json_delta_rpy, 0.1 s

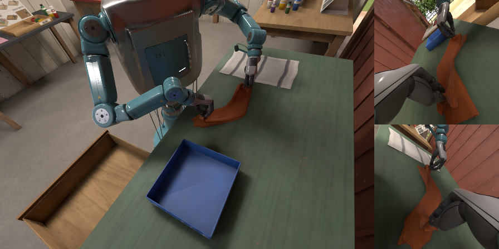R 366 35 856, 2 8 -100, 30 95 9, 0, tips 13 37 124, 19 43 123, 5 47 125. L 323 315 855, 6 -5 -100, -77 64 -8, 0, tips 14 -36 125, 24 -47 125, 3 -48 126. Base. Camera 818 -243 1437, -59 24 -77, 48 87 -10

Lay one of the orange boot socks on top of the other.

{"right": {"position": {"x": -1.9, "y": 0.2, "z": -7.5}}, "left": {"position": {"x": -1.9, "y": -0.3, "z": -7.8}}}
